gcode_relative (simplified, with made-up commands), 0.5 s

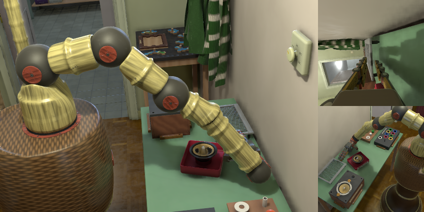R 705 106 44, 11 98 -18, -3 -18 -98, 27. Base. Camera 187 -1089 956, 15 85 -50, 97 -22 -7

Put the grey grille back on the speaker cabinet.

G91 G1 X3.9 Y31.3 Z-5.3
